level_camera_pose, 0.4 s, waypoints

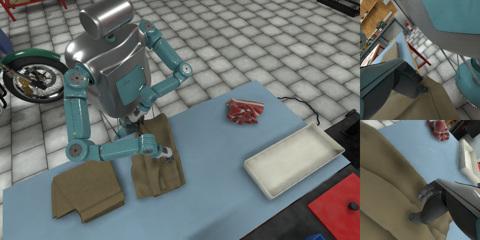R -118 920 423, -30 95 -9, 90 31 29, 45, tips 15 17 125, 21 77 126, 4 77 125. L -254 926 653, 7 100 4, 84 -9 54, 0, tips 15 -34 125, 22 -48 125, 4 -49 124. Base. Camera 956, -2 81 59, 100 2 0
R470730356470595491590531529045t500500500i500500500m500500500 L436731413507600504584491554000t500500500i500500500m500500500 B500500500

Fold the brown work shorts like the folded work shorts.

R467730354471595490590530530046t500499500 L436731413506600504584493555000t504469486i497519490m501507496 B499500500
